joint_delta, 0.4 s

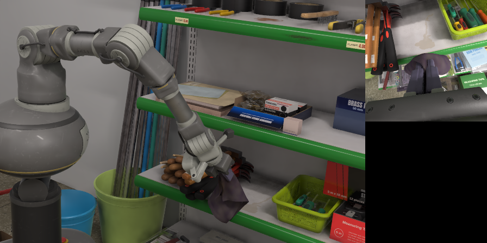R joints 50 78 31 87 51 20 46, 603 -130 629, 53 48 -70, 67 -74 0, 9. Torso joints 21. Camera 187 -1612 1293, 17 94 -31, 99 -16 5

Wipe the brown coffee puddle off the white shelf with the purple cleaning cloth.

R499500499499499502500496
